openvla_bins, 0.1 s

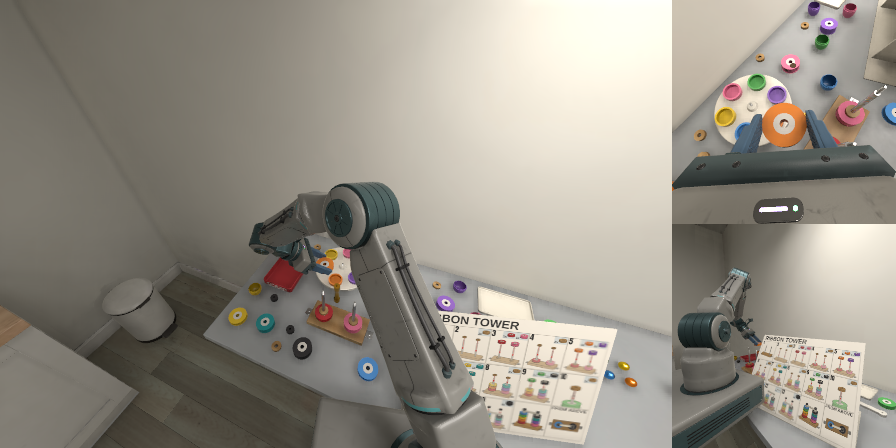R -36 126 795, 68 40 62, 30 62 -73, 56. Base. Camera 781, 0 -76 -65

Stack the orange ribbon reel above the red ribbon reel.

134 135 115 127 138 136 108 128 128 128
